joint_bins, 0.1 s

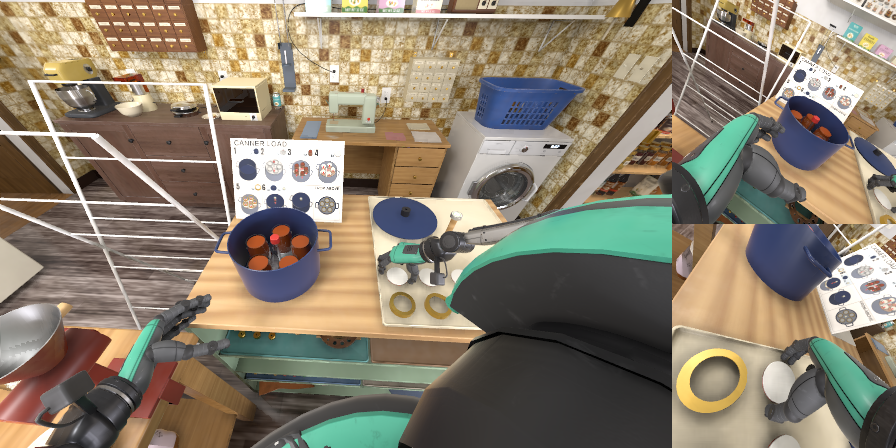R joints 40 96 -88 109 113 -7 -48, 314 -411 21, 2 -4 -100, 86 51 0, 73, tips 15 3 124, 23 90 125, 6 91 125, -10 41 66, -21 39 59. L joints -25 25 -8 134 46 -39 43, 355 57 174, 13 -87 -47, -99 -14 -1, 90, tips 15 6 124, 21 -99 126, 4 -100 125, -12 -100 122, -28 -100 105. Torso joints 394. Base. Head -32 42. Camera 77 -44 599, 62 -39 -68, -52 -85 1

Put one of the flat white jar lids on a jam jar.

132 129 124 129 137 128 119 183 128 130 128 128 126 128 128 126 128 128 128 128 128 128 128 128 128 128 128 128 128 128 239 128 128 128 128 128 128 128 128 128 128 128 128 128 128 128 128 128 128 128 128 128
